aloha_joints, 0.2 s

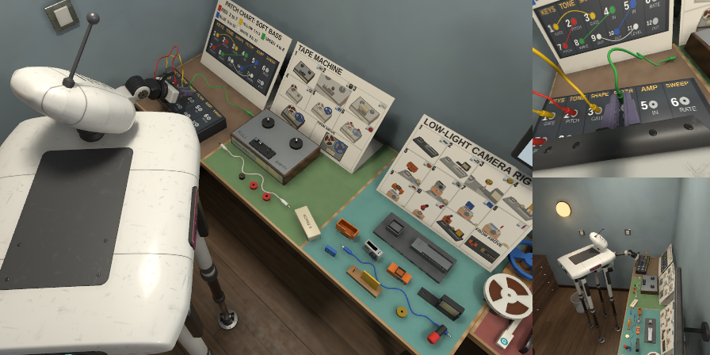R joints -69 80 80 127 100 50 -9, 740 -90 110, 53 -62 -58, -76 -65 0, 10. Torso joints 513. Base. Camera -401 -349 1129, 58 -2 -82, -5 -100 -1
[-1.207, 1.397, 1.403, 2.213, 1.744, 0.867, -0.153, 0.09, 0.513, 0.000, 0.000, 0.000]

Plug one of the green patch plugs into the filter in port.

[-1.218, 1.384, 1.414, 2.213, 1.748, 0.858, -0.145, 0.00, 0.513, 0.000, 0.000, 0.000]
